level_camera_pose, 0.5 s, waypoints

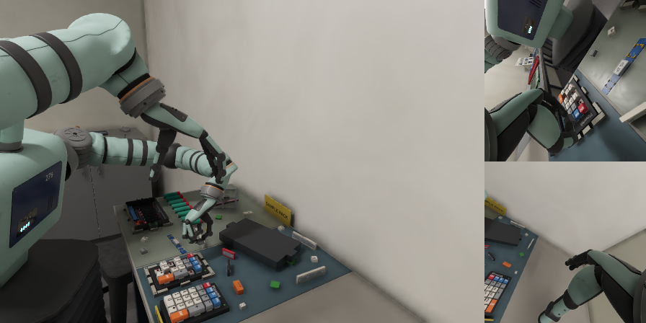R -83 158 425, 0 100 0, 100 0 9, 81, tips 13 -10 103, 18 89 104, 3 90 105. L -100 433 664, 20 95 -23, 77 -1 63, 5, tips 15 -26 90, 15 -50 92, 6 -38 54. Base. Camera 1297, 1 30 95, 100 -2 0
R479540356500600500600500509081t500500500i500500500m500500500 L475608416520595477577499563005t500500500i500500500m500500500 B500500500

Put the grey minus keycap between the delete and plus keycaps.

L471614400515595474587500550000t501497499i501504498
